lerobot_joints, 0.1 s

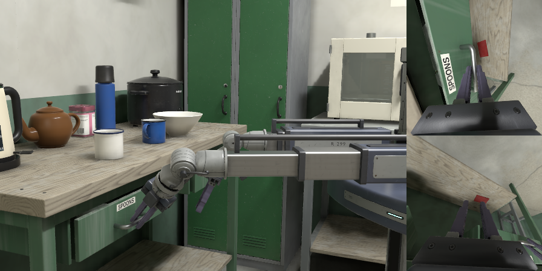R joints 20 2 17 0 -65 0, 539 -350 667, 40 -15 -90, 34 94 0, 28. L joints -19 129 155 28 -59 53, 783 -183 703, 36 -55 -75, -54 53 -65, 12. Torso joints 393. Camera 1054 988 1122, -36 -92 -15, -93 36 1
{"right_j1.pos": 20.0, "right_j2.pos": 2.2, "right_j3.pos": 16.6, "right_j4.pos": -0.3, "right_j5.pos": -64.6, "right_j6.pos": 0.1, "right_grip.pos": 35, "left_j1.pos": -18.9, "left_j2.pos": 128.6, "left_j3.pos": 154.8, "left_j4.pos": 28.2, "left_j5.pos": -58.7, "left_j6.pos": 53.3, "left_grip.pos": 15, "t1.pos": 393.3}

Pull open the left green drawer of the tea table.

{"right_j1.pos": 19.3, "right_j2.pos": 2.0, "right_j3.pos": 15.7, "right_j4.pos": -4.3, "right_j5.pos": -61.8, "right_j6.pos": 3.3, "right_grip.pos": 35, "left_j1.pos": -18.3, "left_j2.pos": 120.9, "left_j3.pos": 147.0, "left_j4.pos": 28.4, "left_j5.pos": -59.2, "left_j6.pos": 52.6, "left_grip.pos": 0, "t1.pos": 393.0}
